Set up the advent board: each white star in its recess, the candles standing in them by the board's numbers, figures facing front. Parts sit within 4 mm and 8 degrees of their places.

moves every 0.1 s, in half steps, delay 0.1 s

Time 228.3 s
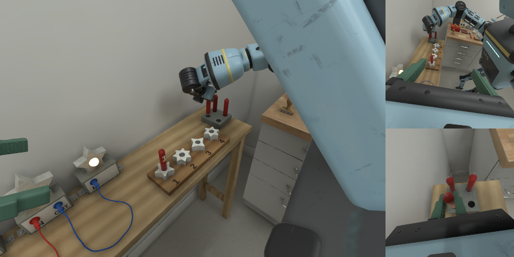C539 R520612443537570561586500448020e571551402 L449551292566540564570500428110e451582215

R498486491498464500500
R496490489498462500500
R494490489500462500500e548500516
R495492487500464500500e546504516
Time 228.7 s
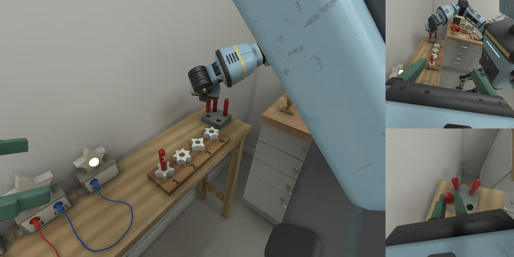C539 R519609441519570569597500474020e580546405 L449551292566540564570500428110e451582215

R497494487500464500500e545496511
R495494487500462500500
R497498485498462500500e549508512
R495492485500462500500e552516513
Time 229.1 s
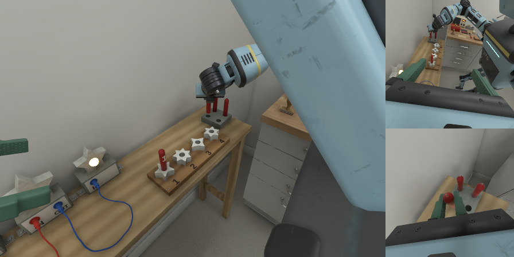C539 R518608438499570572600500501020e590546407 L449551292566540564570500428110e451582215

R497498487500464500500
R495498485500462500500
R493494484500462502500
R495498485500462500500
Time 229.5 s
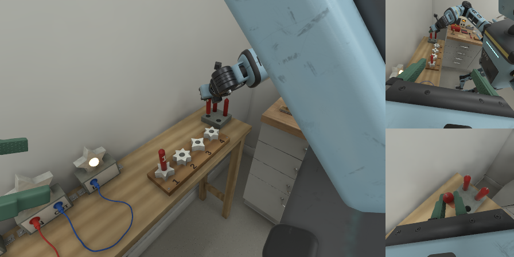C539 R517607435479570569596500529020e600549409 L449551292566540564570500428110e451582215

R497498485500464500500
R497498483498464500500
R495498483498462500500
R495498483500462500500e549522502
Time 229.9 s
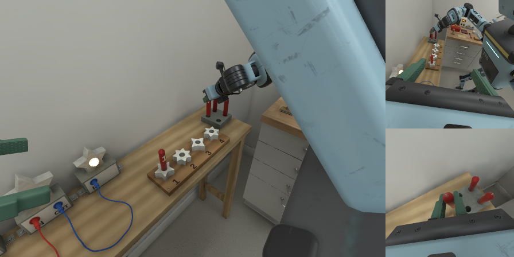C539 R516606431461570560584500554020e610551410 L449551292566540564570500428110e451582215

R497498483500462502500
R497500483500464502500
R498500481500464500500
R498498481500462500500
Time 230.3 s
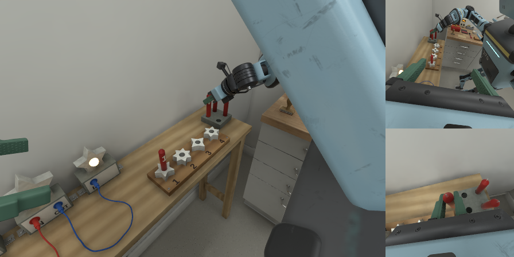C539 R515606428446569547566500575020e620555410 L449551292566540564570500428110e451582215

R498498481500462500500
R500498482500462500500
R500498480500462500500
R500500480498462502500
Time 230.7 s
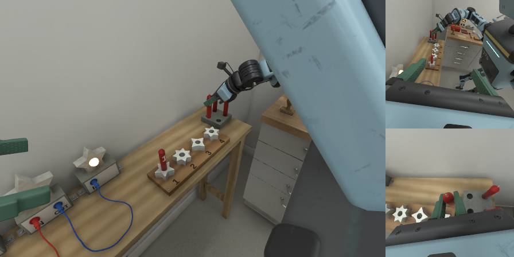C539 R515606424435569531542499591020e626557409 L449551292566540564570500428110e451582215

R500500480498462500500
R500498480500464500500
R500498480502462500500
R502500480500462500500
